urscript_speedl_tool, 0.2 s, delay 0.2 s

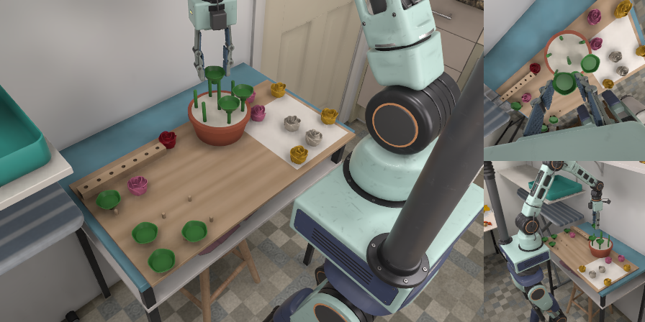R -49 561 857, 1 100 0, 93 -1 36, 51. Base. Camera 1586, 2 72 70, 100 -3 0

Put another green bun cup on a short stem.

speedl(in_tool([0.159, 0.145, 0.017, 0.00, 0.00, 0.00]), a=5)
rq_move(171)
set_base([0.000, 0.000, 0.00])
